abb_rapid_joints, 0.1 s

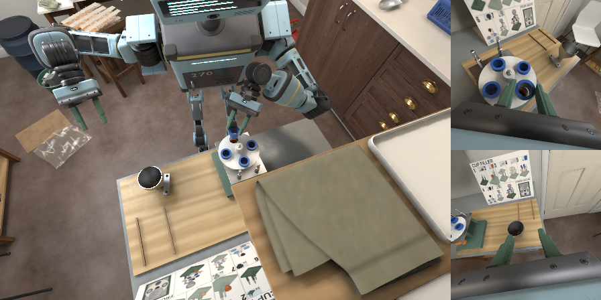R joints 110 108 -52 134 -80 64 18, 397 -412 337, 73 18 -66, 25 -97 0, 50. L joints 89 27 -52 141 -131 97 48, 424 34 229, 56 -47 -68, -65 -76 -1, 39. Torso joints 397. Base. Camera 849 -69 900, -46 7 -89, 17 99 0
T_ROB_R: MoveAbsJ [110.5,107.6,-51.8,134.2,-79.9,64.0,17.9], vmax, fine, tool0;
T_ROB_R: g_MoveTo 50.1;
T_ROB_L: MoveAbsJ [88.6,27.4,-51.6,140.5,-130.9,97.2,48.0], vmax, fine, tool0;
T_ROB_L: g_MoveTo 38.9;
Set_torso [397.1];
Set_base [0.0,0.0,0.0];

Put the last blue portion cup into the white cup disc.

T_ROB_R: MoveAbsJ [110.5,107.6,-51.8,134.2,-79.9,63.9,17.9], vmax, fine, tool0;
T_ROB_L: MoveAbsJ [87.4,27.9,-52.3,140.7,-132.2,96.4,47.6], vmax, fine, tool0;
T_ROB_L: g_MoveTo 34.0;
